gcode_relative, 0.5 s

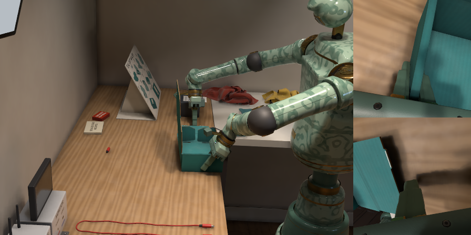R 523 -337 24, -4 42 -91, 8 -90 -42, 0. L 485 82 26, 53 0 -85, 10 -99 6, 9. Base. Camera 565 1711 874, 2 -93 -37, -100 -4 4

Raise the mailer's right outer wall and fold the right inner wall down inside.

T1 G91 G1 X-3.0 Y43.8 Z39.0 A4.8 B0.4 C-0.1 S0.0
T2 G91 G1 X1.0 Y-1.3 Z-0.1 A3.6 B0.6 C0.2 S0.0
